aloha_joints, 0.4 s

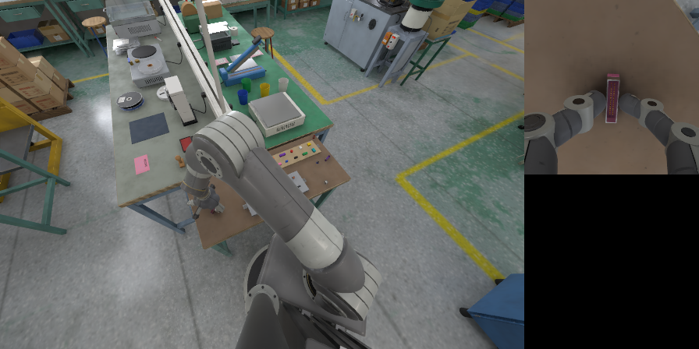R joints -69 50 7 104 -21 31 -10, 197 515 26, 0 0 -100, 4 100 0, 13, tips 0 -18 176, 30 124 157, 0 18 178, -30 125 157. Torso joints 831. Base. Head 20 60. Camera 3 180 883, 47 17 -87, 34 -94 0
[-1.207, 0.873, 0.130, 1.810, -0.367, 0.545, -0.177, 0.09, 0.000, -0.018, 0.176, 0.030, 0.124, 0.157, 0.000, 0.018, 0.178, -0.030, 0.125, 0.157, 0.831, 0.000, 0.000, 0.000, 0.351, 1.048]

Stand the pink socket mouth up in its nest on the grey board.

[-1.206, 0.873, 0.130, 1.810, -0.367, 0.544, -0.177, 0.00, 0.000, -0.014, 0.175, 0.030, 0.124, 0.157, 0.000, 0.013, 0.176, -0.030, 0.124, 0.158, 0.831, 0.000, 0.000, 0.000, 0.350, 1.048]
